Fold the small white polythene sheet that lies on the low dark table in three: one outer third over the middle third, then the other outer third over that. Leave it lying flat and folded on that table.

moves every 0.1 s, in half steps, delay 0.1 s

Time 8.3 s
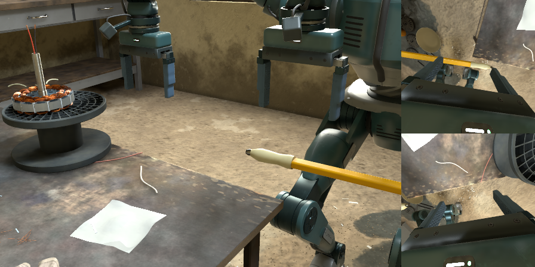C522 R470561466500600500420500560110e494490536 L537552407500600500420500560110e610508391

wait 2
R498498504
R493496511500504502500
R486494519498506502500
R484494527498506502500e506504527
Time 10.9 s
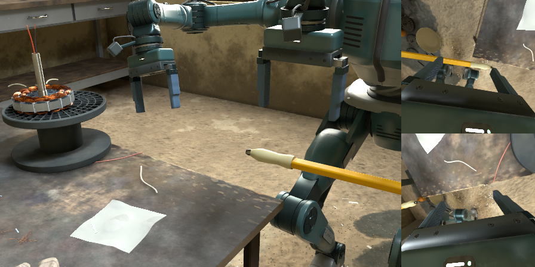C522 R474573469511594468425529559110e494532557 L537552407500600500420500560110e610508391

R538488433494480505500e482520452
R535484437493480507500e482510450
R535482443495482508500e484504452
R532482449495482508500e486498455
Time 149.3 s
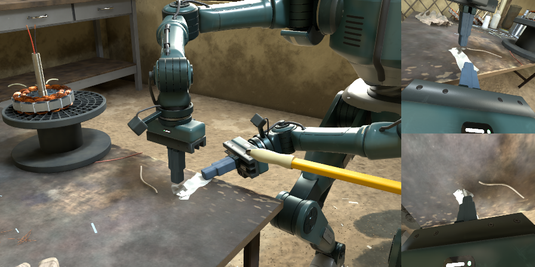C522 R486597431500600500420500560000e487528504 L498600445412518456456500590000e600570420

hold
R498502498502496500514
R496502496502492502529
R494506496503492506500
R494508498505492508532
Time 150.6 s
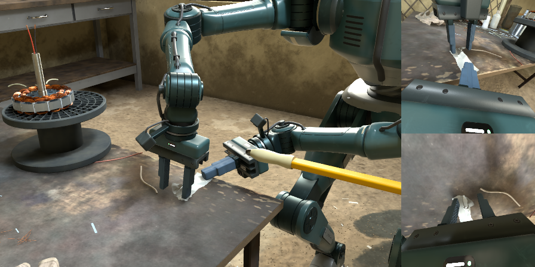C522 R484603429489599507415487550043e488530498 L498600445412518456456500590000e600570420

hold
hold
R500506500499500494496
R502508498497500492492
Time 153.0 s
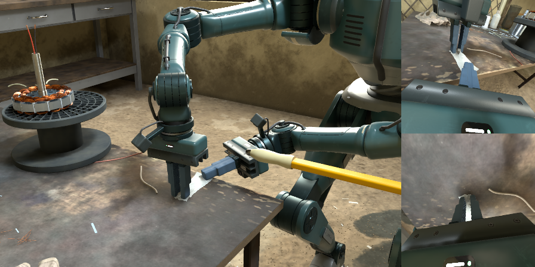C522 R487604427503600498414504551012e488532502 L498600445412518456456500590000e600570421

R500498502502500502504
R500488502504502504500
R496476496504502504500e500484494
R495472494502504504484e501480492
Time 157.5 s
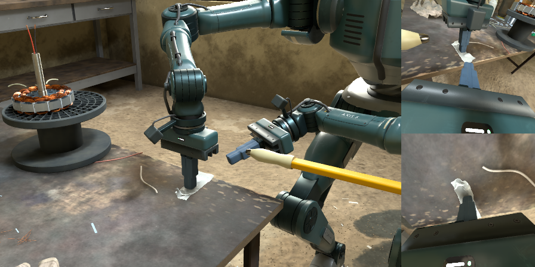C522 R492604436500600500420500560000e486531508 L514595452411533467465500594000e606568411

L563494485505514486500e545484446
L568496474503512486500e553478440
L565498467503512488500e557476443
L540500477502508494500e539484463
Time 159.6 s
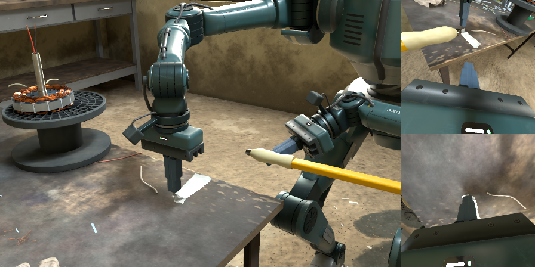C522 R484598422501600501416500554000e489530495 L531593446412544479477500597000e621562394

R498502498
R498500500
hold
R502500502
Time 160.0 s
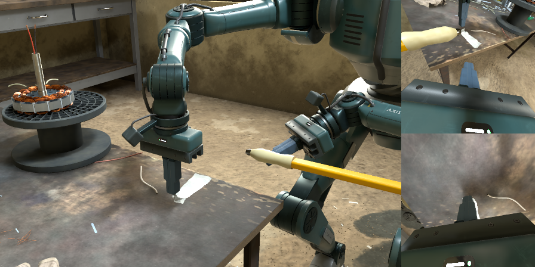C522 R484598421500600501416500554000e490530494 L531593446412544479477500597000e621562394

R505502510500498500500
R508506519500496500500
R507514517500496500500
R501518508500496500500e498498504
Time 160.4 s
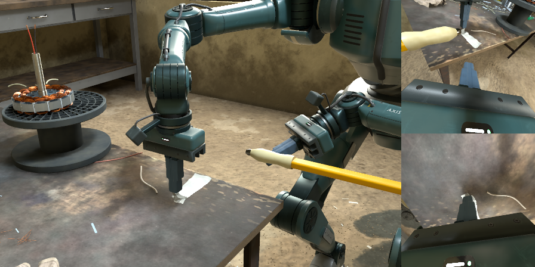C522 R485599424500600500415500552000e489530497 L531593446412544479477500597000e621562394

R494516501e500498496
R490512495e503504492 L500500500
R488514495
R490514495
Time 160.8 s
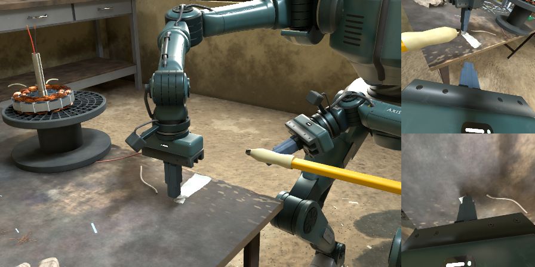C522 R484602424500600501414500551000e489530497 L531593446412544479477500597000e621562394

R492508495
R494506498
R496504498
R498500498
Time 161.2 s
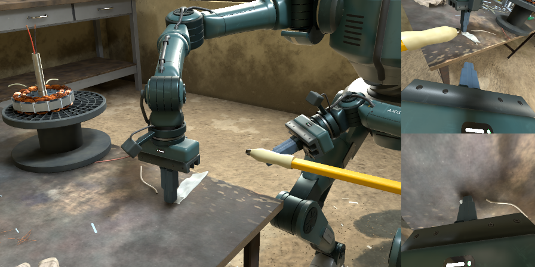C522 R482604423500600500414500551000e489532495 L531593446412544479477500597000e621562394

R498494496
R496484496
R495472492
R493466489500504500500
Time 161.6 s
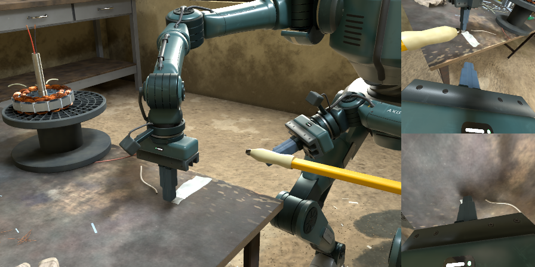C522 R482601422500600500414500551000e490530494 L531593446412544479477500597000e621562394

R497478492
hold
R500500500
hold
R500496500 L502500500500500498511
R500480500 L512496501500502494500
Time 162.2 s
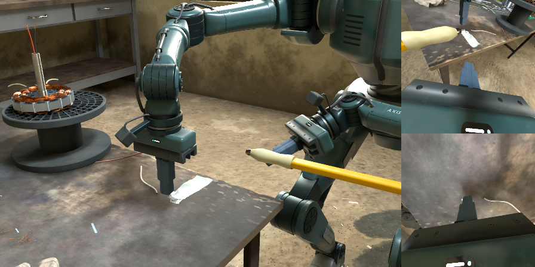C522 R481598421500600501415500553000e490529494 L531593446412544479477500597000e621562394

R500462502500500500510 L522490504503504492522
R498450504500500500508 L526488504503504490500
R495444510502500502519 L526488504503502488516
R495438518504500504500 L528490504501502488500
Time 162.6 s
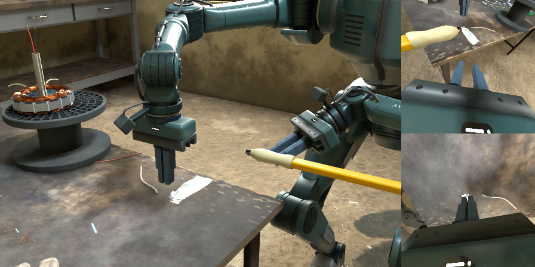C522 R481591421500600501415500553006e489527495 L535592446415549482479500598022e622561392

R492432525505500508534e495462518 L528490504501504488514
R487426533505500510500e494456526 L526490502503504488500
R487428535507500511500 L524490504503502490500
R492456523 L516494503500502494500e499486494
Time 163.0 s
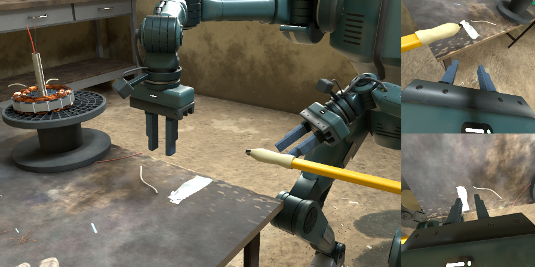C522 R479576426494600503415493552034e488519499 L541589447419556485481500598045e623557390

R497484508 L506496500e498488496
R500500500
hold
hold
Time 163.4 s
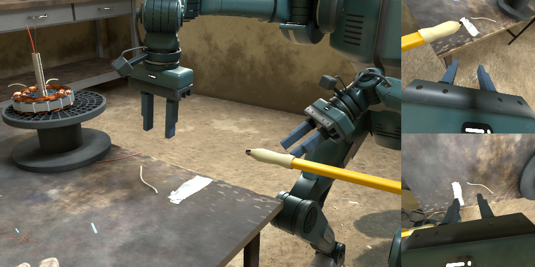C522 R478570429492599506415490552040e488516501 L543589447420559486482500598045e623556389

hold
hold
hold
hold
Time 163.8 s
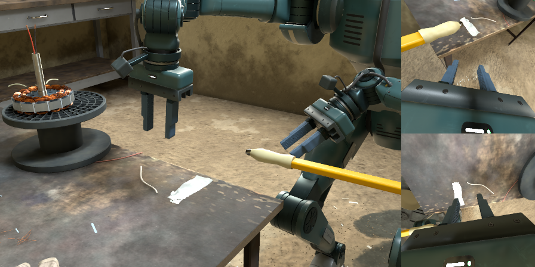C522 R478570429492599506415490552040e488516501 L543589447420558485482500598045e623556389

hold
hold
hold
hold
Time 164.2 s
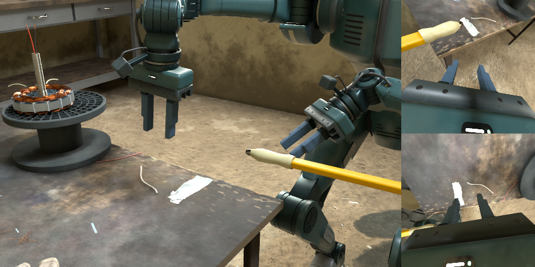C522 R478570429492599506415490552040e488516501 L543589447420558485482500598045e623556389

done
